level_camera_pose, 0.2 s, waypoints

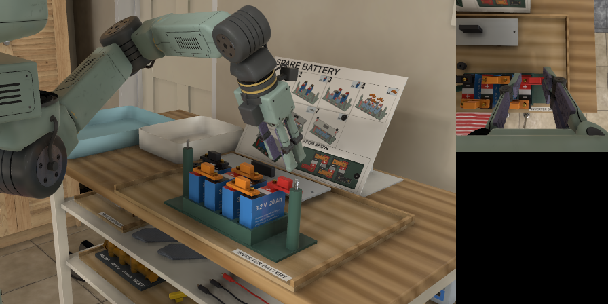R 106 298 910, 34 89 31, 68 0 -73, 40. Base. Camera 471, 1 31 95, 100 -2 0
R526574478534589531568500427040 B500500500

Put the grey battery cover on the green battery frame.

R526572487534589531568500427080
